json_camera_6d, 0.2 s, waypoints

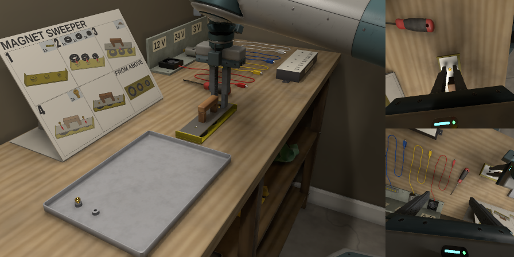R 37 -388 1174, 0 88 48, -32 45 -83, 128. L 77 -77 1056, 1 88 48, 87 22 -43, 21. Camera 473, 0 -88 -48
{"right": {"position": [0.037, -0.388, 1.174], "rotation": [0.947, 0.149, -0.285, -0.321, 0.452, -0.832], "gripper": 0.128}, "left": {"position": [0.077, -0.077, 1.056], "rotation": [0.487, -0.424, 0.763, 0.873, 0.225, -0.433], "gripper": 0.021}}

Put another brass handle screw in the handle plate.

{"right": {"position": [0.038, -0.388, 1.174], "rotation": [0.947, 0.150, -0.284, -0.321, 0.452, -0.832], "gripper": 0.128}, "left": {"position": [0.077, -0.079, 1.054], "rotation": [0.488, -0.424, 0.763, 0.873, 0.225, -0.432], "gripper": 0.021}}
